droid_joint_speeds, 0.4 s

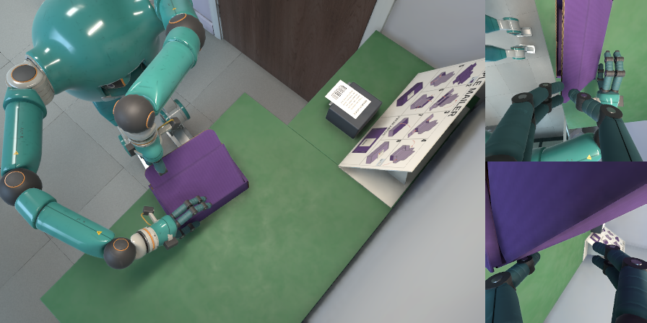R joints 127 57 -92 60 -19 63 94, 669 -48 104, 0 85 -53, -15 53 84, 80, tips 0 -49 146, 12 48 147, -12 48 147. L joints 157 26 -82 41 -61 108 54, 543 -63 267, 1 -10 -100, 100 -1 1, 6, tips 0 12 146, 12 -11 147, -12 -11 147. Torso joints 302. Base. Camera 934 -42 1159, -29 16 -95, 58 82 -4

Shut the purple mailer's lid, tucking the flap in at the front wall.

[-0.03, 0.09, 0.06, 0.18, -0.06, -0.08, -0.22, 0.36, 0.000, 0.000, 0.000, 0.000, 0.000, 0.000, 0.000, 0.000, 0.000, -0.08, 0.23, 0.04, 0.61, 0.05, -0.20, 0.33, 0.95, 0.000, 0.000, 0.000, 0.000, 0.000, 0.000, 0.000, 0.000, 0.000, 0.000, 0.000, 0.000, 0.000]
